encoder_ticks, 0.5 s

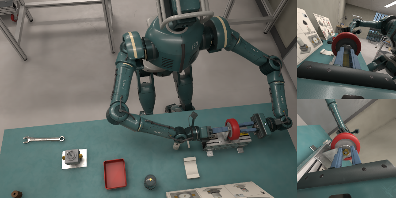R joints 85 26 -109 92 50 27 143, 484 111 170, 12 99 3, 35 -7 94, 24. L joints 61 52 -70 70 -12 81 -100, 497 193 166, -12 -99 3, -99 12 -2, 17. Torso joints 330. Base. Camera 778 -345 1204, -45 14 -88, 25 97 2
3016,2343,807,3097,2612,2353,3675,24,2746,2643,1248,2846,1911,2972,905,17,330,0,0,2048

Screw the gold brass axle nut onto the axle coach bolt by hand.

2915,2366,945,3096,2347,2295,3128,24,2746,2643,1248,2847,1911,2972,905,17,330,0,0,2048
